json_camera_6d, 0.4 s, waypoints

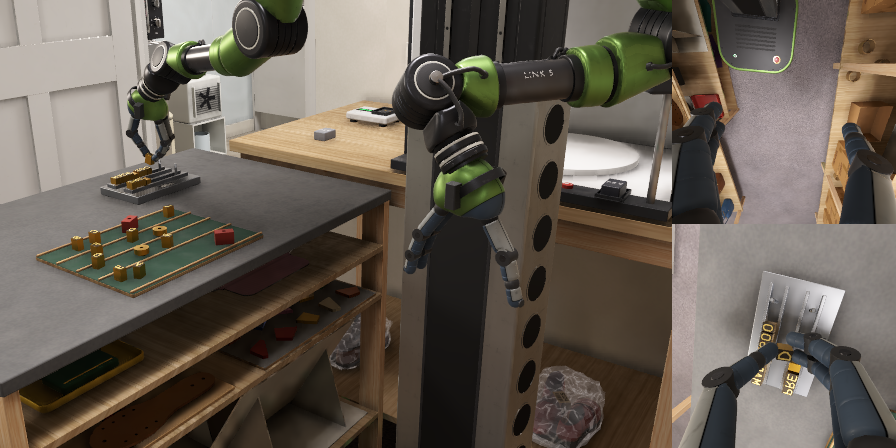R -417 -164 1670, -6 83 56, 96 21 -20, 10, tips 0 -15 145, 12 11 146, -12 15 147. L 160 67 931, -1 93 36, 73 25 -63, 126, tips 0 75 145, 12 -74 147, -12 -74 147. Base. Camera 533, 0 -93 -36
{"right": {"position": [-0.417, -0.164, 1.670], "rotation": [0.283, -0.523, 0.804, 0.957, 0.206, -0.203], "gripper": 0.010, "thumb": [0.000, -0.015, 0.145], "index": [0.012, 0.011, 0.146], "middle": [-0.012, 0.015, 0.147]}, "left": {"position": [0.160, 0.067, 0.931], "rotation": [0.680, -0.258, 0.686, 0.733, 0.247, -0.634], "gripper": 0.126, "thumb": [0.000, 0.075, 0.145], "index": [0.012, -0.074, 0.147], "middle": [-0.012, -0.074, 0.147]}, "base": [0.000, 0.000, 0.000]}

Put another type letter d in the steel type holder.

{"right": {"position": [-0.425, -0.167, 1.714], "rotation": [0.405, -0.517, 0.754, 0.913, 0.269, -0.306], "gripper": 0.000, "thumb": [0.000, -0.012, 0.144], "index": [0.012, 0.011, 0.145], "middle": [-0.012, 0.010, 0.146]}, "left": {"position": [0.160, 0.067, 0.931], "rotation": [0.680, -0.258, 0.686, 0.733, 0.247, -0.634], "gripper": 0.126, "thumb": [0.000, 0.075, 0.145], "index": [0.012, -0.074, 0.147], "middle": [-0.012, -0.074, 0.147]}, "base": [0.000, 0.000, 0.001]}
